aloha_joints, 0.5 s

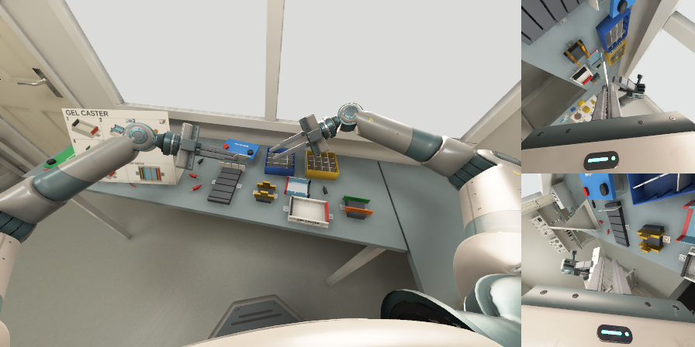R joints 66 56 -68 103 -50 54 -115, 582 -131 195, -1 90 -44, -61 -36 -71, 18. L joints 64 44 -65 109 116 -46 95, 567 8 212, -1 -92 -39, 76 -26 59, 1. Torso joints 655. Camera 134 -13 599, 66 -10 -74, -15 -99 0
[1.110, 0.770, -1.136, 1.909, 2.018, -0.795, 1.654, 0.01, 1.155, 0.969, -1.195, 1.801, -0.867, 0.944, -1.999, 0.14, 0.655]

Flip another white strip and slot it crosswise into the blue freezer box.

[0.808, 0.721, -0.880, 1.909, 2.312, -0.793, 1.220, 0.00, 0.837, 1.001, -1.003, 1.979, -0.586, 0.654, -2.169, 0.14, 0.655]
